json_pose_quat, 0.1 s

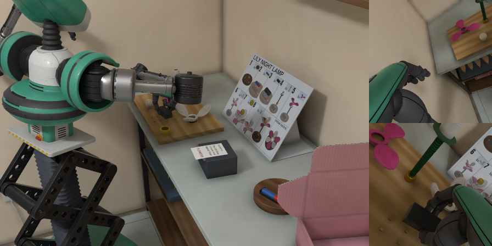R 431 -134 873, 1 0 -100, 93 -37 1, 28, tips 15 26 124, 24 69 126, 6 69 125, -10 40 60, -21 40 55. L 283 320 1137, -1 -1 -100, -96 29 0, 96, tips 15 12 123, 21 -106 124, 4 -106 125, -13 -107 122, -28 -104 102. Base. Camera -673 -1237 1649, 65 59 -47, 65 -76 -4
{"right": {"position": [0.431, -0.134, 0.873], "rotation": [0.002, 0.827, 0.562, 0.002], "gripper": 0.028, "thumb": [0.015, 0.026, 0.124], "index": [0.024, 0.069, 0.126], "middle": [0.006, 0.069, 0.125], "ring": [-0.010, 0.040, 0.060], "little": [-0.021, 0.040, 0.055]}, "left": {"position": [0.283, 0.320, 1.137], "rotation": [0.005, 0.596, -0.803, 0.001], "gripper": 0.096, "thumb": [0.015, 0.012, 0.123], "index": [0.021, -0.106, 0.124], "middle": [0.004, -0.106, 0.125], "ring": [-0.013, -0.107, 0.122], "little": [-0.028, -0.104, 0.102]}, "base": [0.000, 0.000, 0.000]}

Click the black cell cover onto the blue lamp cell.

{"right": {"position": [0.430, -0.138, 0.925], "rotation": [0.002, 0.827, 0.562, 0.001], "gripper": 0.014, "thumb": [0.016, 0.039, 0.121], "index": [0.023, 0.060, 0.123], "middle": [0.006, 0.064, 0.123], "ring": [-0.010, 0.041, 0.058], "little": [-0.021, 0.040, 0.053]}}
